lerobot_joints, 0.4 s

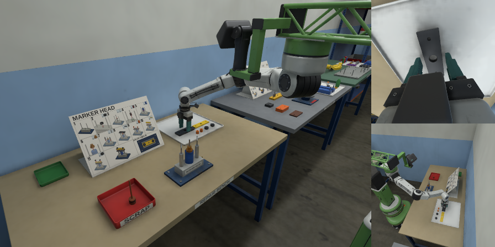R joints 21 81 -112 74 87 -66 -43, 937 92 834, 0 0 -100, 99 16 0, 58. Torso joints 462. Base. Camera -83 773 1484, 74 -50 -45, -56 -83 0
{"j1.pos": 21.1, "j2.pos": 81.2, "j3.pos": -112.2, "j4.pos": 74.4, "j5.pos": 87.0, "j6.pos": -66.3, "j7.pos": -43.3, "grip.pos": 62, "t1.pos": 461.9, "forward.pos": 0.0, "left.pos": 0.0, "turn_left.pos": 0.0}

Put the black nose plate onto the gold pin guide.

{"j1.pos": 20.3, "j2.pos": 79.4, "j3.pos": -112.4, "j4.pos": 72.1, "j5.pos": 86.2, "j6.pos": -65.6, "j7.pos": -43.7, "grip.pos": 62, "t1.pos": 461.9, "forward.pos": 0.0, "left.pos": -0.1, "turn_left.pos": 0.0}
